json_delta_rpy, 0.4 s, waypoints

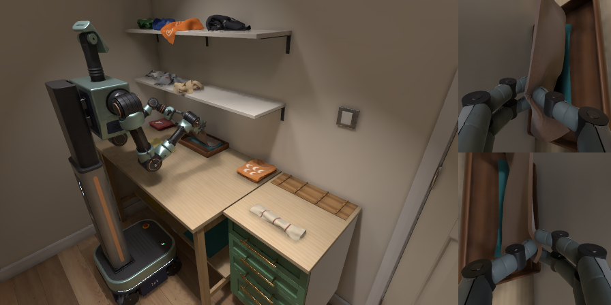R 560 -105 184, 64 50 -58, 67 0 74, 0, tips 0 -6 143, 12 7 145, -12 6 145. L 560 84 183, 62 -56 -56, -67 0 -74, 0, tips 0 6 143, 12 -9 146, -12 -8 145. Base. Camera -347 -1317 816, 60 64 -48, 72 -70 -3

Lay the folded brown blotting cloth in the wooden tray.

{"right": {"position": {"x": 10.1, "y": -1.7, "z": -56.6}, "rotation": {"roll": -2.4, "pitch": 14.4, "yaw": -2.7}, "thumb": {"thumb_x": 0.0, "thumb_y": 14.9, "thumb_z": -8.3}, "index": {"index_x": 0.0, "index_y": -11.9, "index_z": -5.6}, "middle": {"middle_x": 0.0, "middle_y": -11.8, "middle_z": -5.6}}, "left": {"position": {"x": 9.6, "y": 1.0, "z": -56.6}, "rotation": {"roll": 2.4, "pitch": 14.5, "yaw": 2.2}, "thumb": {"thumb_x": 0.0, "thumb_y": -14.3, "thumb_z": -7.7}, "index": {"index_x": 0.0, "index_y": 13.3, "index_z": -7.0}, "middle": {"middle_x": 0.0, "middle_y": 11.7, "middle_z": -5.3}}}
